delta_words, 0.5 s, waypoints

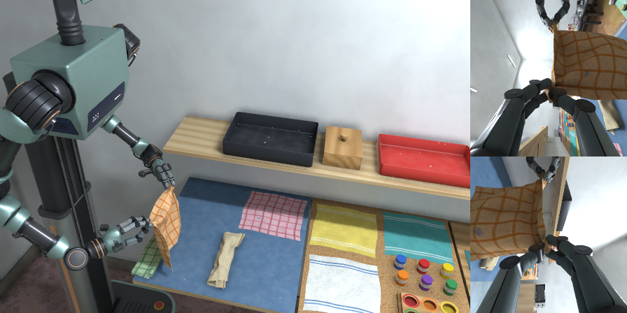R -263 950 989, 80 -4 60, -6 -100 1, 0, tips 0 -7 146, 12 3 148, -12 1 146. L -217 952 1195, 44 -5 -90, 6 100 -2, 0, tips 0 4 146, 12 -3 147, -12 -4 147. Base. Camera 1975, 1 56 83, 100 -2 0

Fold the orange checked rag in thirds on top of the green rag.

R right 29 down 10 near 6 ccw 2 tipright 1 open 1t500518490i500485492m500488494 L right 29 down 10 near 5 cw 1 tipright 1t500483490i500514493m500514493 B500500500
